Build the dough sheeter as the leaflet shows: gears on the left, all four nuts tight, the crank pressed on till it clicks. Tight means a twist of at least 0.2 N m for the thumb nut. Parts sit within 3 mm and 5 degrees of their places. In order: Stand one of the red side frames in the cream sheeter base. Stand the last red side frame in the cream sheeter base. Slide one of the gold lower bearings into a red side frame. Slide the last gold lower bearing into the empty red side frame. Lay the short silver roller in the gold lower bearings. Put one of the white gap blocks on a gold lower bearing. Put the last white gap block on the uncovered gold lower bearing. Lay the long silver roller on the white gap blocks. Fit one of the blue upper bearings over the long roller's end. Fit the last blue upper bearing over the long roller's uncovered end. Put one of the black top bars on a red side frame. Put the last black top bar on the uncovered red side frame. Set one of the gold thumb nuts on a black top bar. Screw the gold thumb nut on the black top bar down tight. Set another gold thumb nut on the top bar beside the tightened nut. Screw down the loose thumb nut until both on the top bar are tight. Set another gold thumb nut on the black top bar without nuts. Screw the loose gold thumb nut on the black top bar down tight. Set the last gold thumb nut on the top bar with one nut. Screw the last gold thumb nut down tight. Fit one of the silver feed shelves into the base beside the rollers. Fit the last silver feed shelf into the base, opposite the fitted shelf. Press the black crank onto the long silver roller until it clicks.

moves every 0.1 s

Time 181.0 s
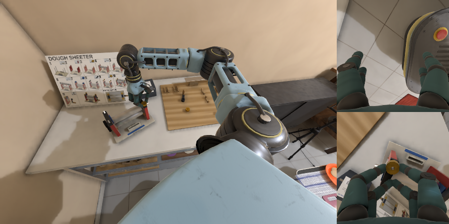C552 R465603346500600500448500415018t518482630i519517631m481504630r481495630e541552343 L440746186500600500572500570112t519566631i519434631m481434631r481566631e446617170 E456552

R501499500i497465479
Ri497465479
Ri497465479
Ri497465479
Rt500520491i498466480m500470478r500529479
Rt500510497i498482493m500484492r500515492
Rt500499500i500501500m500501500r500499500
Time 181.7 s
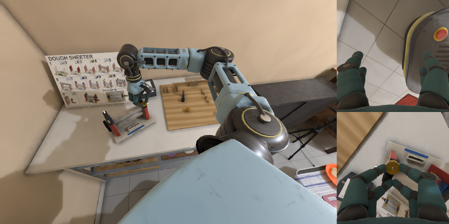C552 R465602346500600499444500417019t518482630i519518631m481505630r481494630e541552343 L440746186500600500572500570112t519566631i519434631m481434631r481566631e446617170 E456552

Rt501498500i500502500m500502500r500498500
Rt501496500i500504500m500504500r500496500
Rt500490500i500509500m500516500r500484500
Rt500489500i500510499m500518500r500483500
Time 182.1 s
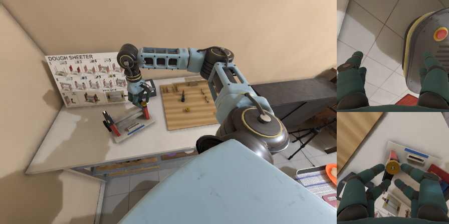C552 R465602346500600499443500418034t518474630i519525631m481514631r481484631e541552343 L440746186500600500572500570112t519566631i519434631m481434631r481566631e446617170 E456552

R501490499t500496500i500505500m500515500
R502476499t500502500i500499500r500493500
R513472501500491500500i500498500
R529480503500478500500t500500501i500501500m500504500r500496500
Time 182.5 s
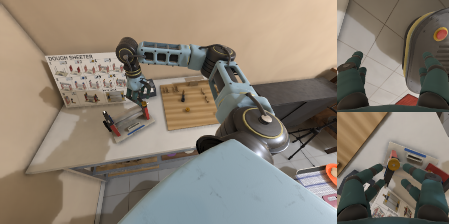C552 R467597347500600500446500416037t518474630i519527631m481525631r481475631e542550343 L440746186500600500572500570112t519566631i519434631m481434631r481566631e446617170 E456552

R544493505500465500500i500501500
R552504507500457500500
R555511507500453500500
R555514507500452499500
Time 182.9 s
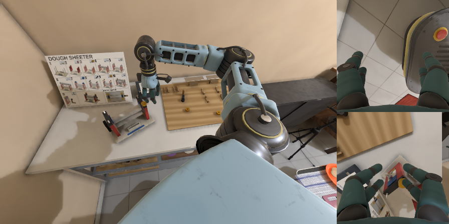C552 R482597349500600500489500401039t518472631i519528631m481528631r481472631e556551340 L440746186500600500572500570112t519566631i519434631m481434631r481566631e445617170 E456552

R554515507501452499500
R554515506501452499500
R554515506500452499500
R554515506500452499500
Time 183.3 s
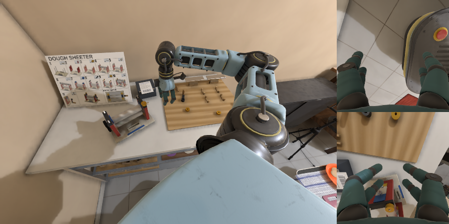C552 R499602351500600500539500408039t518472631i519528631m481528631r481472631e571552334 L440746186500600500572500570112t519566631i519434631m481434631r481566631e445617170 E456552

R554515507500451500500
R554515507500451500500
R553518507500451500500
R550522506500452499500
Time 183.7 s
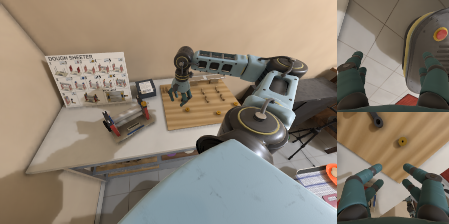C552 R516608354499600500580500441039t518472631i519528631m481528631r481472631e585551324 L440746187500600500572500570112t519566631i519434631m481434631r481566631e445617170 E456552

R545530505501453499500e526499474
R537537504501455499500e519500479
R527541503501463500500e512501487
R517541501500476500500e506501494
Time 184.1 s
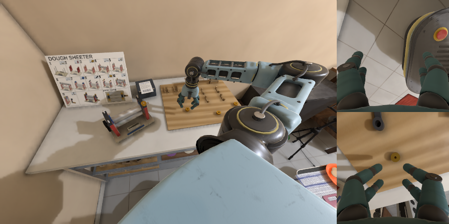C552 R527619355500600500598500482039t518472631i519528631m481528631r481472631e591551317 L440746187500600500572500570112t519566631i519434631m481434631r481566631e445616170 E456552

R509533500500487500500
hold
R502509499
hold
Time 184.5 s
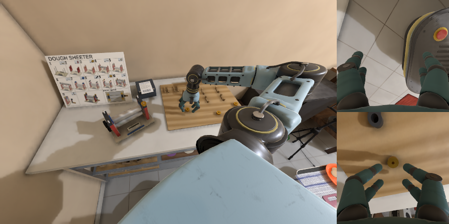C552 R529626355500600500599500490039t518472631i519528631m481528631r481472631e592551317 L440746186500600500572500570112t519566631i519434631m481434631r481566631e445617170 E456552

hold
R500499499
hold
hold
hold
R499499499
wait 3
R499508499
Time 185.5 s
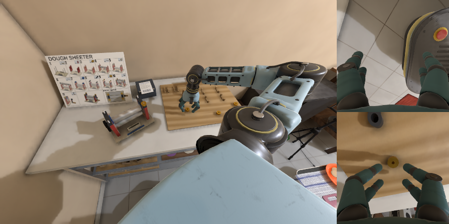C552 R529626355500600500599500490039t518472631i519528631m481528631r481472631e592551317 L440746187500600500572500570112t519566631i519434631m481434631r481566631e445617170 E456552

R499516498
R499520498
R499519498t500505499i500496500m500495500r500504500
R500512499
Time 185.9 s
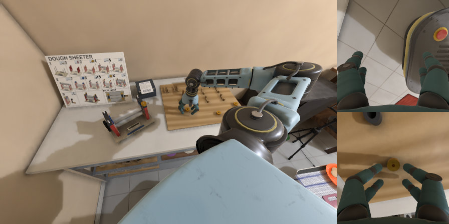C552 R528631355500600500599500490037t518473631i519527631m481527631r481472631e591552318 L440746186500600500572500570112t519566631i519434631m481434631r481566631e445617170 E456552

R500507499501501500500t500505500i500495500
Rt500504500i500496500m500496500r500504500
Rt500504500i500496500m500496500r500504500
R500499499500500500500t500505500i500496500m500496500
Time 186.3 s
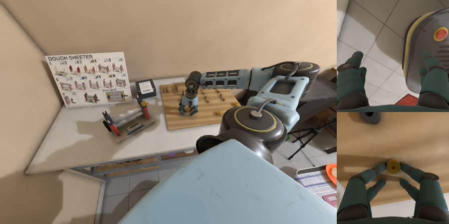C552 R528633355500600500599500489026t518479631i519522631m481522631r481477631e590552319 L440746186500600500572500570112t519566631i519434631m481434631r481566631e445617170 E456552

Rt500504500i500496500m500496500r500504500
Rt500502500i500499500m500496500
Rt500499500i500501500m500496500r500504500
Rm500496501r500504501
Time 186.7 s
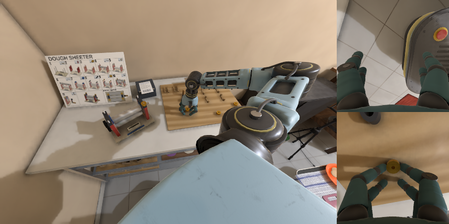C552 R528633355500600500599500489023t518481631i519521631m481518631r481481630e590552319 L440746186500600500572500570112t519566631i519434631m481434631r481566631e445617170 E456552

Rm500496501
Rm500495500r500504500
Rm500494500r500505500
Rm500494500r500505500
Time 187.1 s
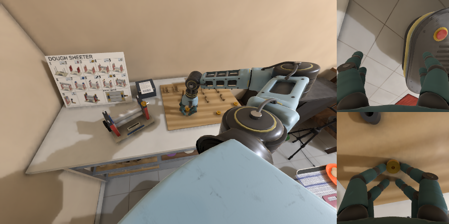C552 R528633355500600500599500489025t518480631i519521631m481512631r481486631e590552319 L440746187500600500572500570112t519566631i519434631m481434631r481566631e445617170 E456552

Rm500494500r500505500
Rm500494500r500505500
Rr500505500
Rr500505500
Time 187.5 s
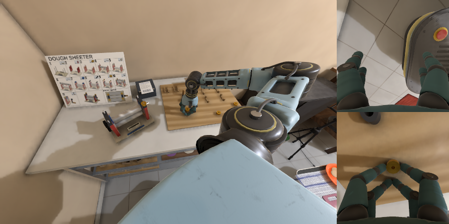C552 R528633355500600500599500489025t518480631i519521631m481506632r481491631e590552319 L440746187500600500572500570112t519566631i519434631m481434631r481566631e445617170 E456552

Rt500504499i500494499m500493497r500506498
Rt500505500i500495500m500498499r500504499
Rt500501500i500499500m500497499r500503499
Rt500509496i500485494m500483491r500516492
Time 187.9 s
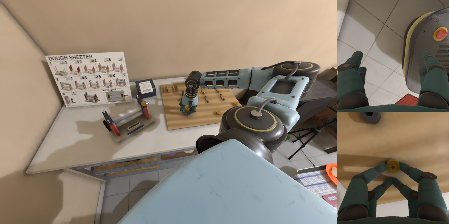C552 R528633355500600500599500489022t518482631i519520632m481506632r481492632e590552319 L440746187500600500572500570112t519566631i519434631m481434631r481566631e445617170 E456552

Rt500518491i500472486m500471481r500528482
Rt500523489i500465480m500466474r500534475
Rt500521490i500466481
hold
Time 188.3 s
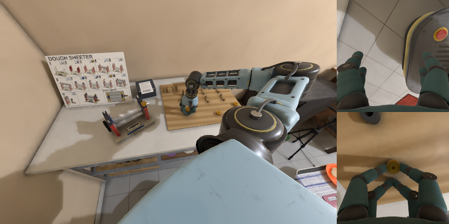C552 R528633355500600500599500489018t518484630i519519631m481504631r481494631e590552319 L440746186500600500572500570112t519566631i519434631m481434631r481566631e445617170 E456552

Ri500466481m500467475
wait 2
R490488500500491500500
R480478501500482500500
R467471502500469500500
R458470503500459500500
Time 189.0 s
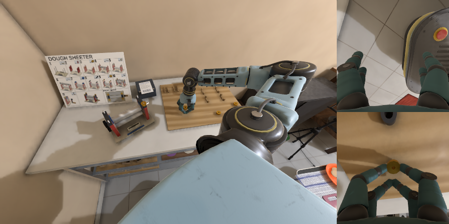C552 R524628356500600500600500504018t518484630i519519631m481504631r481494631e588552321 L440746187500600500572500570112t519566631i519434631m481434631r481566631e445617170 E456552

R452471503500452500500
R450471503500450500500
R449471503500449500500
R450472503500449500500
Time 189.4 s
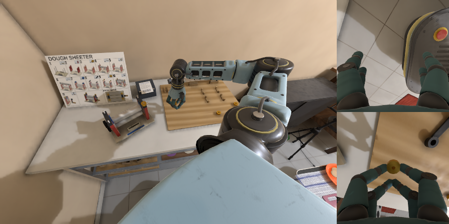C552 R509619357500600500584500554018t518484630i519519631m481504631r481494631e579554329 L440746186500600500572500570112t519566631i519434631m481434631r481566631e445617170 E456552

R450472503501449501500e460498526
R450472503501448501500
R450471503501448501500
R450471503500448500500
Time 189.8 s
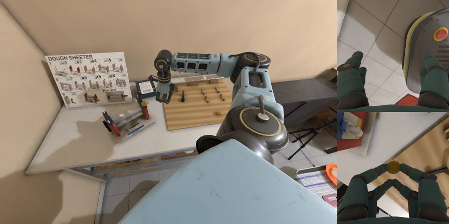C552 R493611358500600500542500591018t518484630i519519631m481504631r481494631e566553337 L440746186500600500572500570112t519566631i519434631m481434631r481566631e445617170 E456552

R449471503500449500500
R450472503500449500500
R452473502500451501500
R455475502501455501500
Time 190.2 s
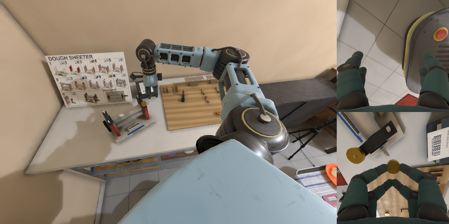C552 R477602360501600499489501599018t518484630i519519631m481504631r481494631e551552341 L440746186500600500572500570112t519566631i519434631m481434631r481566631e446617170 E456552

R462478501501465501500
R471483501501476501500
R482489500
R491494500500494501500
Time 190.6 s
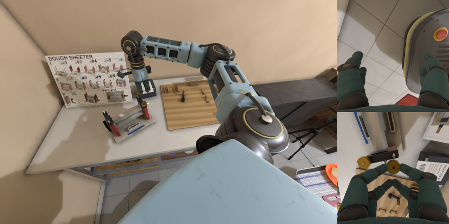C552 R467597360500600500458500591018t518484630i519519631m481504631r481494631e541550343 L440746186500600500572500570112t519566631i519434631m481434631r481566631e446617170 E456552

R497497499
hold
hold
R501499499501500500500
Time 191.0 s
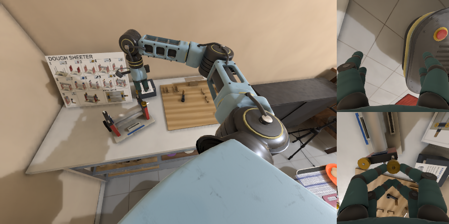C552 R466596360500600499456500590018t518484630i519519631m481504631r481494631e540550343 L440746186500600500572500570112t519566631i519434631m481434631r481566631e446617170 E456552

hold
R500500499
R498502498500500500500
R496503497
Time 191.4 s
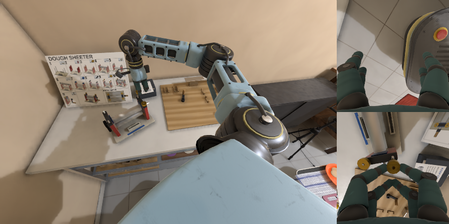C552 R466596360500600500456500590018t518484630i519519631m481504631r481494631e540550343 L440746186500600500572500570112t519566631i519434631m481434631r481566631e446617170 E456552

R495504496
R495504496
R496504496
R497504497
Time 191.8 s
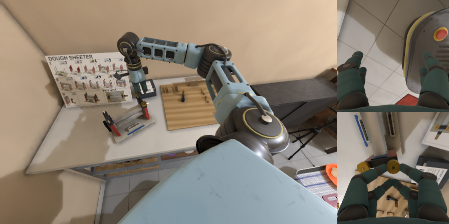C552 R464598359500600500456500590018t518484630i519519631m481504631r481494631e539550343 L440746186500600500572500570112t519566631i519434631m481434631r481566631e446617170 E456552

R499505498t500520491i500465480e498498500
R500505499
R500505499
R500505499
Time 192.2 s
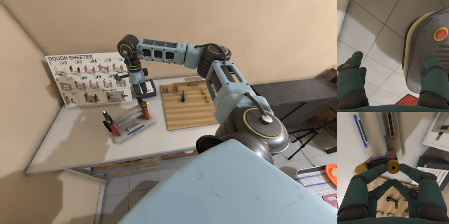C552 R464600359500600500456500590018t518484630i519519631m481504631r481494631e538550343 L440746186500600500572500570112t519566631i519434631m481434631r481566631e446617170 E456552

R500506499
R501506499
R501505499
hold
